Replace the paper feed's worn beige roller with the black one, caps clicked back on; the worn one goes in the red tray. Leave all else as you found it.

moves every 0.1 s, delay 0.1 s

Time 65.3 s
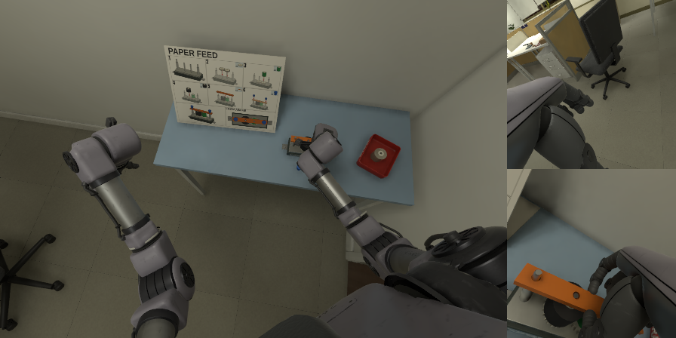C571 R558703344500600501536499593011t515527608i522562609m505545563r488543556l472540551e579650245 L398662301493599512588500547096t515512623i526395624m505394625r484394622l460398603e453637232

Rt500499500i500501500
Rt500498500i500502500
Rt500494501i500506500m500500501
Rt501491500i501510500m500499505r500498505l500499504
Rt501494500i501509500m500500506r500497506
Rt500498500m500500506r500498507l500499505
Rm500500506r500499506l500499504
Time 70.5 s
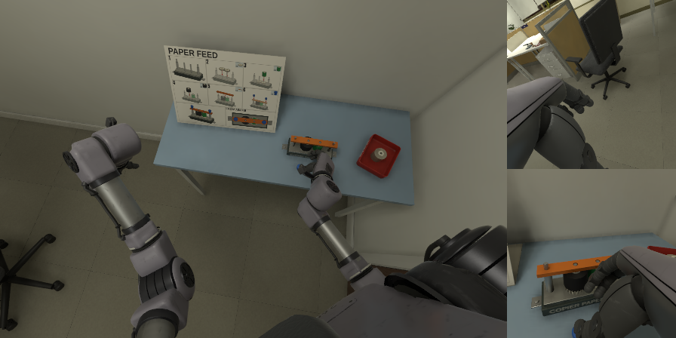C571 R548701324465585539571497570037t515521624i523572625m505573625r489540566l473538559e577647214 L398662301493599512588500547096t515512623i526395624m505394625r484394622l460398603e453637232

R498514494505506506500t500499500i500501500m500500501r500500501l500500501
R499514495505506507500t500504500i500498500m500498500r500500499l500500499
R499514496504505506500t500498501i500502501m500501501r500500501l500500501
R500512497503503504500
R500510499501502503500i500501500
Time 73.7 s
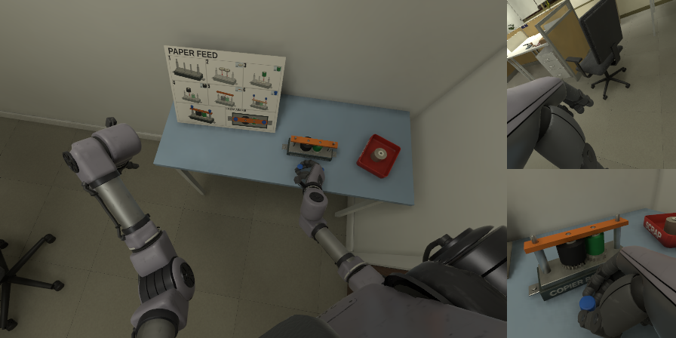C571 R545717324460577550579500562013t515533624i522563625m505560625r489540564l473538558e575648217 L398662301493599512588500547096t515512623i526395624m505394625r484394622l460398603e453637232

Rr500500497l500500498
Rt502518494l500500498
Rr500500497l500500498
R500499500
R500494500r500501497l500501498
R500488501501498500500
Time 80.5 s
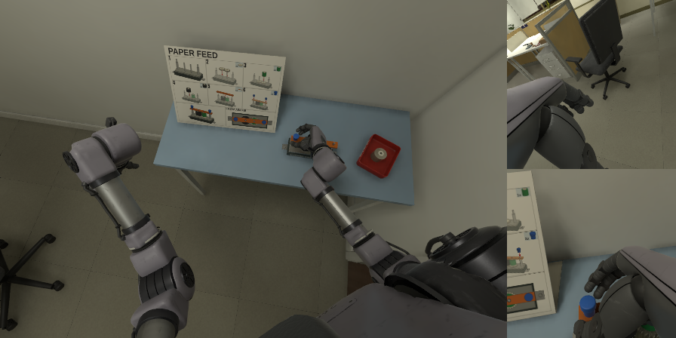C571 R539695346445577534553500585038t515520624i523573625m505573625r489540566l473538559e582649233 L398662301493599512588500547096t515512623i526395624m505394625r484394622l460398603e453637232

R508484492500502500500t500503500
R516485484500505500500t501512498i500495499m500495498r500500499l500500499
R525494474500508500500t500501500i500499500m500499500r500500501l500499500
R532505467500510500500t500507499i500496499m500496499r500500499l500500499
R535513464500510500500t499495501i500502501m500502501r500500501l500500501
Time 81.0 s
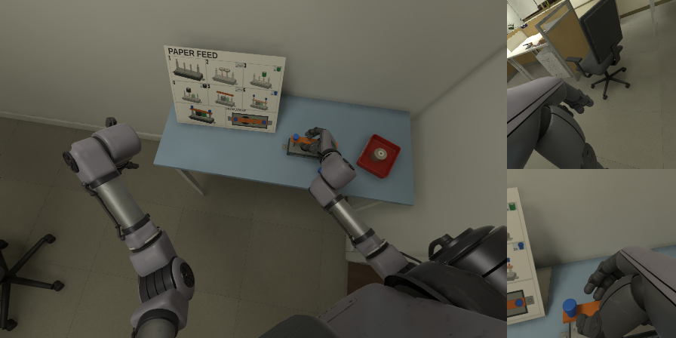C571 R547689338449577539560500580029t516526623i523570625m505570624r489540566l473538559e589647227 L398662301493599512588500547096t515512623i526395624m505394625r484394622l460398603e453637232

R534518465500510500500
R531523468500511500500t500495501
R528528470500511500500
R521531477500509500500
R515532484500508500500
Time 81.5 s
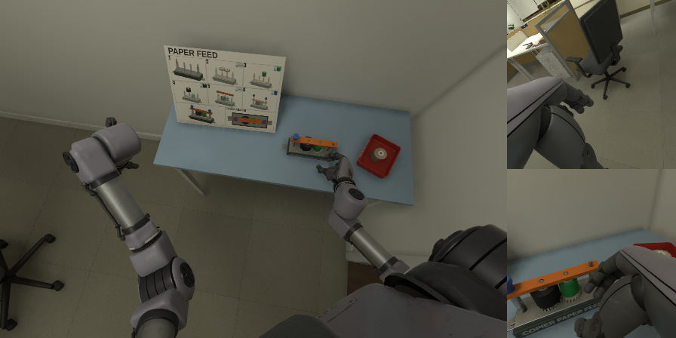C571 R564700321458577548575500567034t515522624i523572626m505572625r489540566l473538560e599639213 L398662301494599512588500547096t515512623i526395624m505394625r484394622l460398603e452637232

R507525493500505501500
R502515498
R501507500500501500500
hold
hold
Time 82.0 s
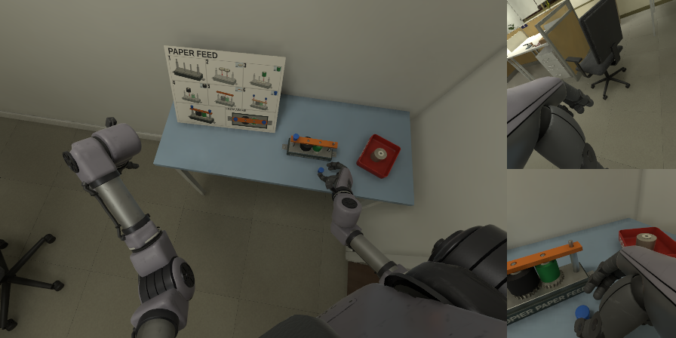C571 R567710318460577551579500561035t515522624i523572626m505572625r489540566l473538560e597639212 L398662301493599512588500547096t515512623i526395624m505394625r484394622l460398603e453637232

R500500500
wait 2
R499502502
R499506504
R497511506
R497515506
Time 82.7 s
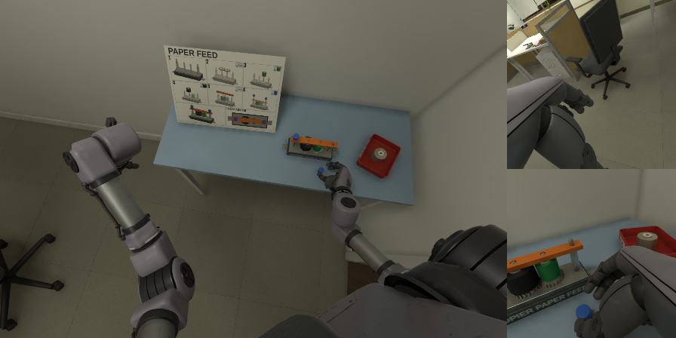C571 R567711319460577551579500561035t515522624i523572626m505572625r489540566l473538560e596640213 L398662301493599512588500547096t515512623i526395624m505394625r484394622l460398603e453637232

R497513504
R499509502
R500505500
hold
hold
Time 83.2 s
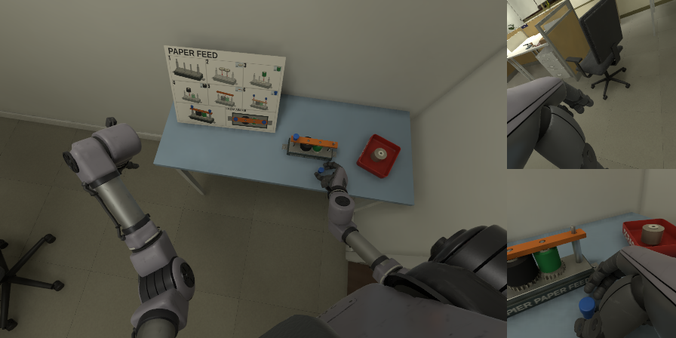C571 R566717320460577551579500562035t515522624i523572626m505572625r489540566l473538560e594642216 L398662301493599512588500547096t515512623i526395624m505394625r484394622l460398603e453637232

Rt500502500i500498500m500499500
Rt500505500i499494500m500496500
hold
Rt500504500i499494500m500496500
Rt500504500i499494500m500496500
Ri499494500m500496500
Rt500504500i499494499m500496500
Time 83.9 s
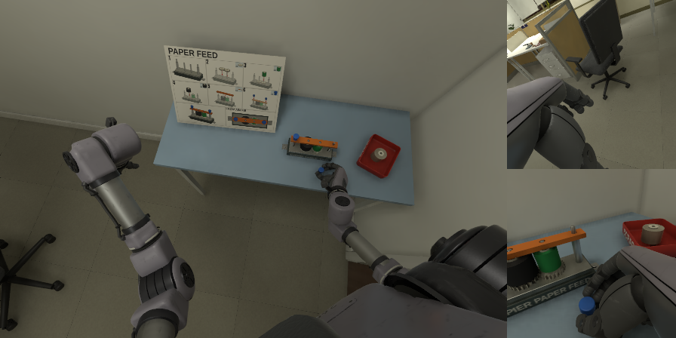C571 R566717320460577551579500562023t515528624i522564626m505567625r489540566l473538560e594642216 L398662301493599512588500547096t515512623i526395624m505394625r484394622l460398603e453637232

Rt500499500i500498499m500496500
Rm500496500
Rm500496500
Ri500501500m500496500
Rm500496500
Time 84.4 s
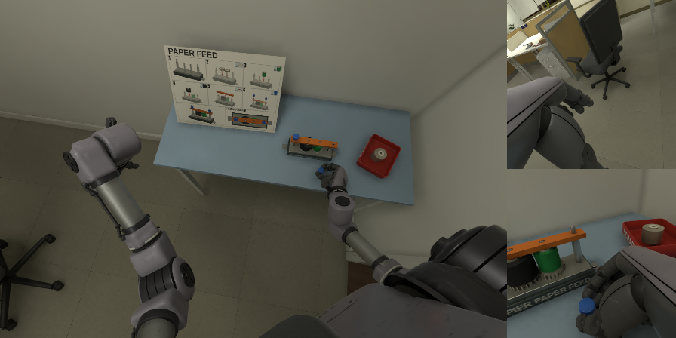C571 R566717320460577551579500562018t515527624i522561625m505560625r489540566l473538560e594642216 L398662301493599512588500547096t515512623i526395624m505394625r484394622l460398603e453637232

Rm500495500
Rm500498500
Rt500508499i500498500m500498499r500500499l500500499
Rt501512497i500495499m500497498r500500497l500500497
hold
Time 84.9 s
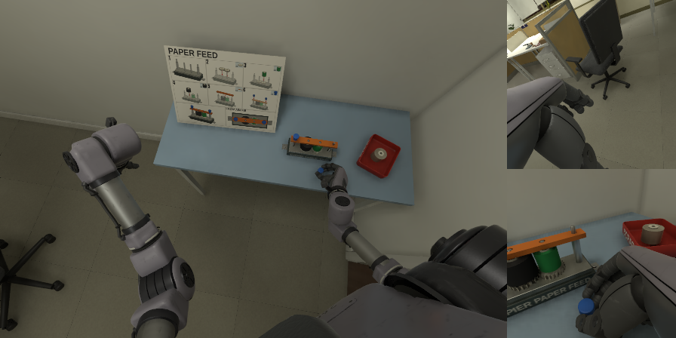C571 R566717320460577551579500562017t515527624i522562625m505557626r489540566l473538560e594642216 L398662301493599512588500547096t515512623i526395624m505394625r484394622l460398603e453637232

Rt501511497i500494498m500494497r500500497
Rt501512497i499493498m500492497r500500497l500500498
Rt501514496i499492497m500491496l500500498
Rm500492496r500500497l500500498
R500499500t501515496r500501497l500500498
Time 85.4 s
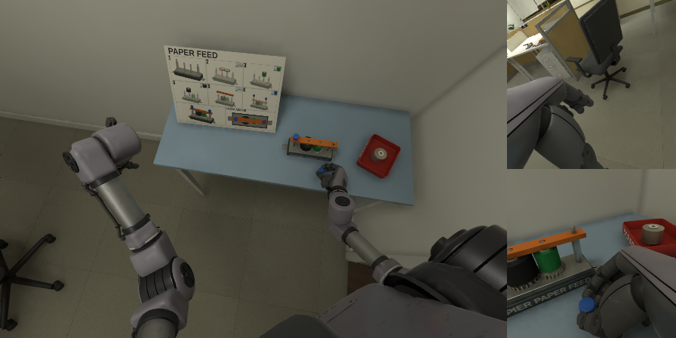C571 R566717320460577551579500562014t515530624i522560625m505557625r489540561l473538556e594642216 L398662301493599512588500547096t515512623i526395624m505394625r484394622l460398603e453637232

R500495500l500501498
R500488501i500494498m500493497r500501497l500501498
R502477504
R504467508r500501498l500501498
R507459516
